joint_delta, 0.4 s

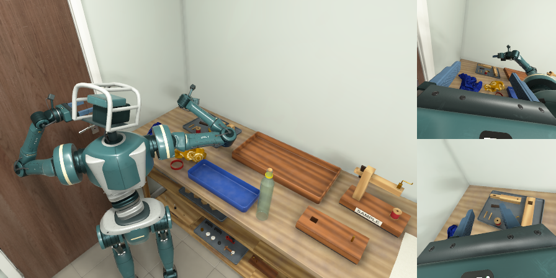R joints -39 80 66 135 -131 86 63, 410 -470 1111, 74 -43 -51, -53 -85 -5, 56. L joints 55 44 2 143 -83 68 25, 303 103 1261, 41 -91 -7, -91 -41 6, 110. Torso joints 353. Base. Camera -1003 -71 1944, 75 -26 -61, -34 -94 -1

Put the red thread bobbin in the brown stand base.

R429530343452365416644500 B500500500
